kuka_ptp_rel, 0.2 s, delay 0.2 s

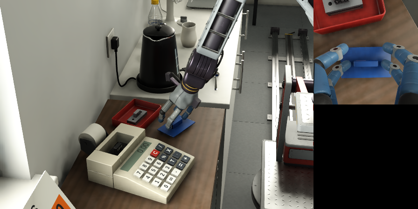R joints 73 34 124 103 -19 31, 380 -520 35, -22 -37 -90, -87 50 1, 62, tips 18 -39 147, 18 39 147, -18 39 147, -18 -39 146. Torso joints 344. Camera 1798 -296 943, -84 -17 -51, -18 98 -2

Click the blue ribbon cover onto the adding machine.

GRIP(50.8)
SET_thumb({thumb_x 0.0, thumb_y 4.5, thumb_z -0.8})
SET_index({index_x 0.0, index_y -6.1, index_z -1.0})
SET_middle({middle_x 0.0, middle_y -3.8, middle_z -0.6})
SET_ring({ring_x 0.0, ring_y 5.5, ring_z -0.6})
